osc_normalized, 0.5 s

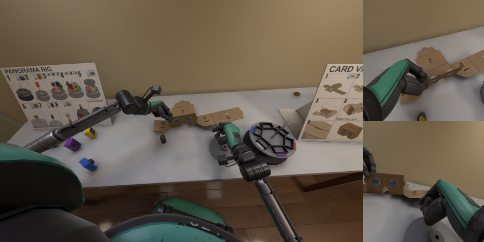R 467 -22 47, 45 53 -72, 82 7 56, 0, tips 21 44 80, 18 48 125, 6 43 75, -10 40 66, -22 39 60. L 467 192 73, 0 -56 -83, -94 -28 19, 0, tips 16 -41 124, 24 -52 125, 5 -54 124, -10 -43 56, -22 -42 51. Base. Camera 132 23 507, 60 20 -78, 27 -96 -3

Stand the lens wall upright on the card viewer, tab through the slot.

[-0.031, 0.036, -0.006, 0.000, 0.000, 0.000, 1.00, 0.000, 0.000, 0.000, 0.000, 0.000, 0.000, 0.000, 0.000, 0.000, 0.000, 0.000, 0.000, 0.000, 0.000, 0.000, -0.032, 0.104, -0.009, -0.336, -0.117, 0.011, 1.00, 0.000, 0.000, 0.000, 0.000, 0.000, 0.000, 0.000, 0.000, 0.000, 0.000, 0.000, 0.000, 0.000, 0.000, 0.000, 0.000, 0.000, 0.000]
